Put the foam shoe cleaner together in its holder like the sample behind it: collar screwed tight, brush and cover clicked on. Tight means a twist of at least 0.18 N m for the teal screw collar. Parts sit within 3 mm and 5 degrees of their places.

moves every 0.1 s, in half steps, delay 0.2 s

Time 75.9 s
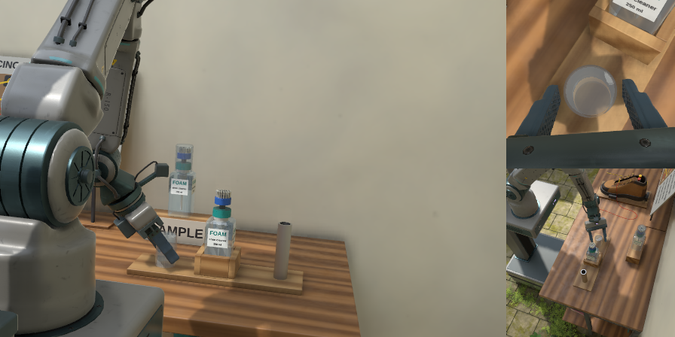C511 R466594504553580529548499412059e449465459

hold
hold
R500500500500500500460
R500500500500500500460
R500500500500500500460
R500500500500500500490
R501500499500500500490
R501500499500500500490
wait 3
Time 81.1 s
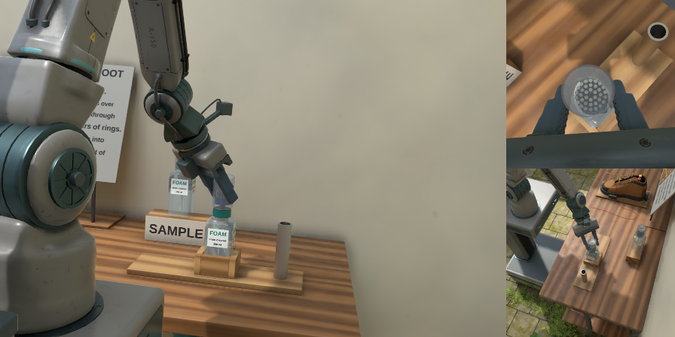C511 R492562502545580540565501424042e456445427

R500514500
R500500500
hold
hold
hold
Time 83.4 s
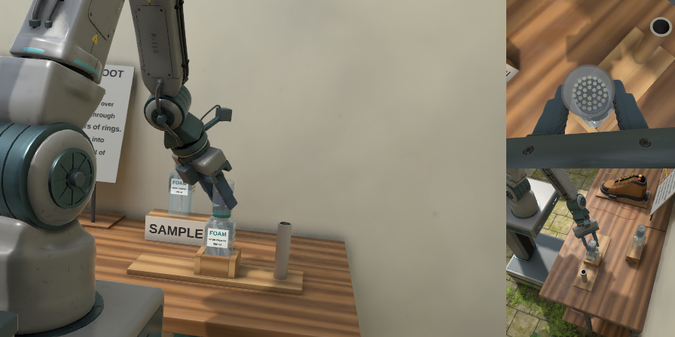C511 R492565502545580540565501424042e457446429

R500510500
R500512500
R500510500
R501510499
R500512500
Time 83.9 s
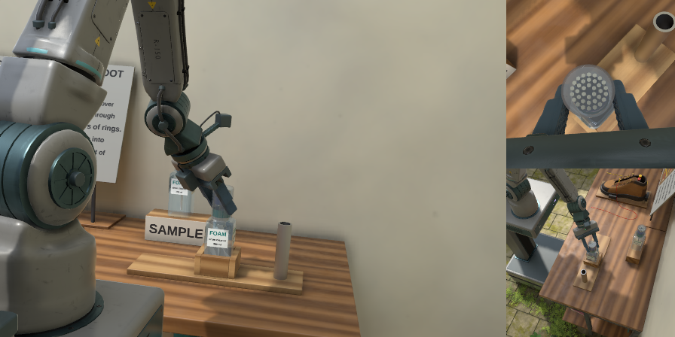C511 R492568502545579540565501424042e458447431

R500500500
hold
hold
hold
hold
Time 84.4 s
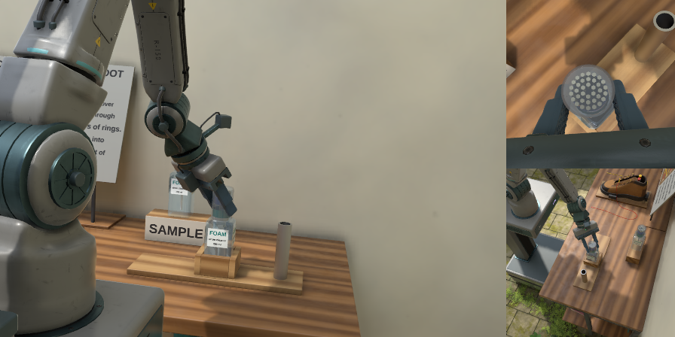C511 R492568502545580540565501424042e458447431

hold
R500496500
R500492500
hold
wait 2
R500500500
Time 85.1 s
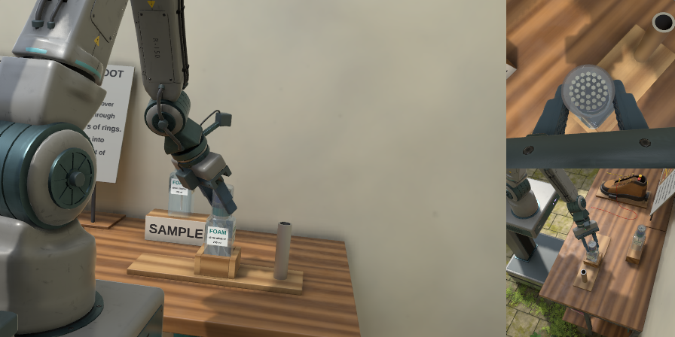C511 R492567502545580540565501424042e457447431

R500502500
R500504500
R500506500500500500523
hold
hold
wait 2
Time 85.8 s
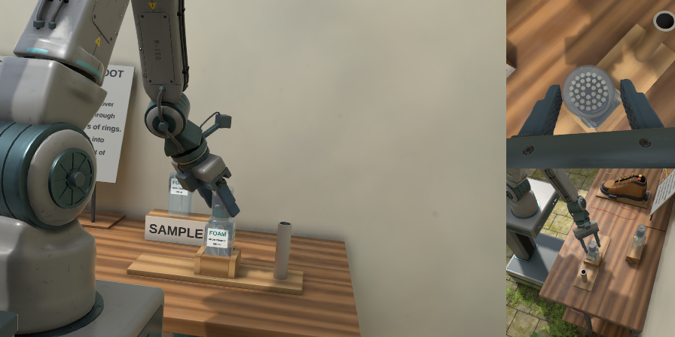C511 R492568502545580540565501424065e458447431

hold
R496492496
R492480492500500500504
R480458483
R473442476500500500504
R465426470
R463418466500500500504
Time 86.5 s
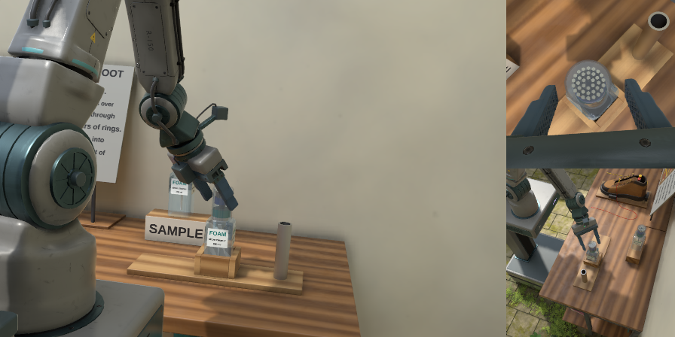C511 R489560499545579540565501424073e453443423

R465422467
R469432472
R476452482
R484468487
hold
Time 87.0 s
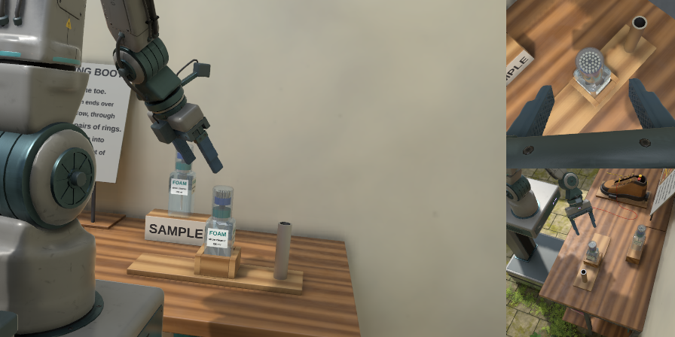C511 R481544492545579541565501424077e446439405

R499496499
hold
hold
hold
hold
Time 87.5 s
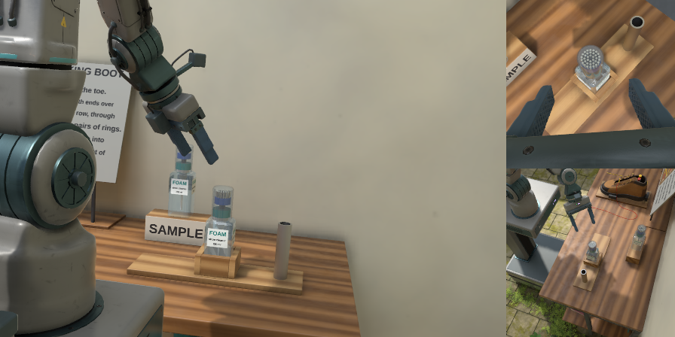C511 R479541491545580540565501424077e444438401

hold
hold
hold
hold
hold
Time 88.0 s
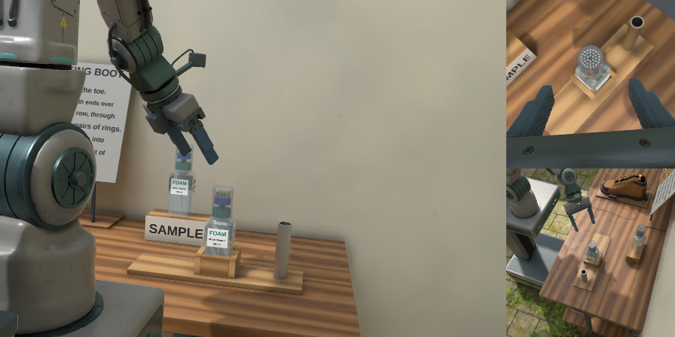C511 R479541491545579540565501424077e444438401

done
